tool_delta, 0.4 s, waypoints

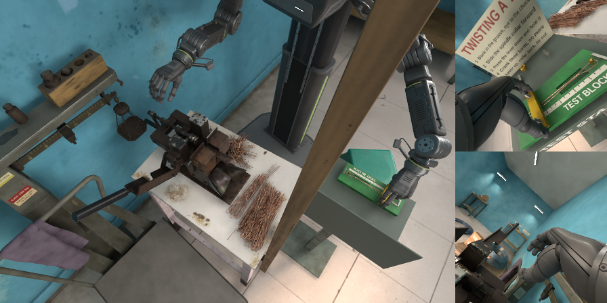R -201 639 556, -35 74 -57, -39 -67 -64, 35, tips 12 15 105, 18 63 106, 3 63 105, -10 64 102, -23 65 92. L 504 859 333, 1 100 -2, 61 1 79, 72, tips 13 2 105, 20 -82 105, 6 -83 106, -8 -36 47, -18 -35 43. Base. Camera 925, -2 87 50, 100 2 0

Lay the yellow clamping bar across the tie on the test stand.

R500500500500500500501t500499500i500501500m500500500r500500500l500500500 L500500500500500500505t500502500i500496500m500497500r500501500l500500500 B500500500
